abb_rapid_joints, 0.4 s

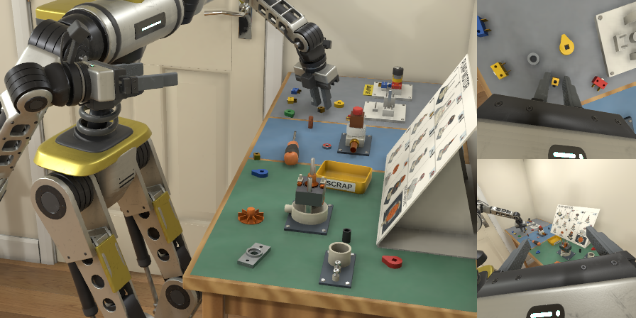R joints -12 43 59 130 -50 79 -40, 295 -292 349, 51 86 -7, 85 -50 14, 110. L joints 65 97 -92 113 -121 66 98, 311 534 27, 11 34 -93, 95 -31 0, 25. Torso joints 426. Base. Camera 944 -1324 753, -39 82 -42, 90 43 1
T_ROB_R: MoveAbsJ [-12.2,42.6,59.2,129.8,-50.0,78.8,-40.1], vmax, fine, tool0;
T_ROB_R: g_MoveTo 110.0;
T_ROB_L: MoveAbsJ [65.3,97.4,-91.7,112.6,-120.7,65.8,98.4], vmax, fine, tool0;
T_ROB_L: g_MoveTo 24.9;
Set_torso [426.2];
Set_base [0.0,0.0,0.0];

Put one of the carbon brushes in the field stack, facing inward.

T_ROB_L: MoveAbsJ [64.6,96.9,-92.3,112.0,-121.4,64.7,99.1], vmax, fine, tool0;
Set_base [-0.2,0.0,0.0];
